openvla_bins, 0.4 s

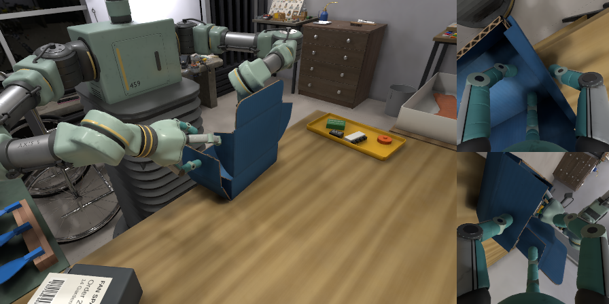R -63 -15 626, 59 3 81, 29 -94 -18, 70, tips 0 -43 147, 37 22 146, -37 21 146. L 78 3 826, 14 78 61, 67 -53 52, 55, tips 0 35 146, 30 -18 146, -30 -19 146. Base. Camera 485, -5 -83 -56

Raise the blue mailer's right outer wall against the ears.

128 128 128 128 128 128 126 128 128 128 128 128 128 128 128 128 128 128 128 128 128 128 126 128 128 128 129 128 128 128 129 128 128 128 128
